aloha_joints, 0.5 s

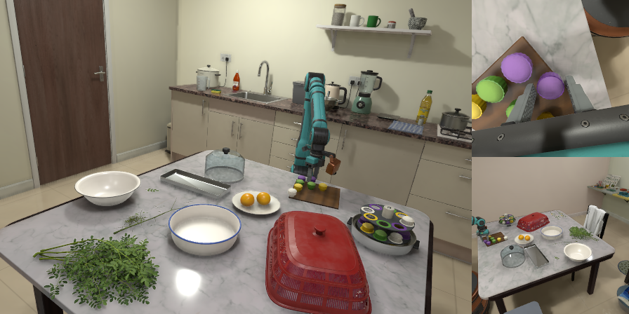R joints -28 -14 131 0 63 -52, 421 194 38, 0 1 -100, -98 18 0, 48. Base. Camera 1876 662 654, -79 -51 -34, -57 82 9
[-0.491, -0.251, 2.286, 0.005, 1.101, -0.903, 0.43, 0.000, 0.000, 0.000]

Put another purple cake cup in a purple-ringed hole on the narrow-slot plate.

[-0.491, -0.250, 2.289, 0.005, 1.097, -0.903, 0.34, 0.000, 0.000, 0.000]
